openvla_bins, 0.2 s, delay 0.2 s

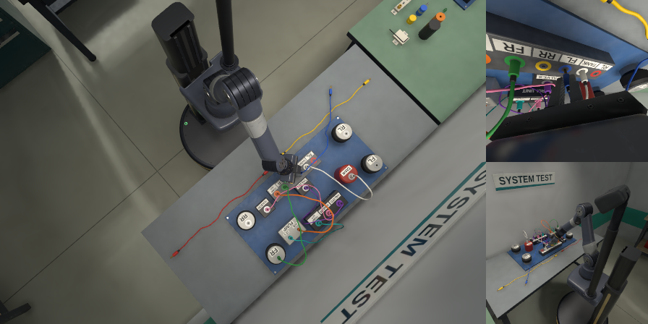R 239 46 1288, 57 20 80, 15 -98 14, 12. Base. Camera 1370, 0 -14 -99

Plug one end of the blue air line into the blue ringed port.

128 128 129 128 128 128 1 128 128 128
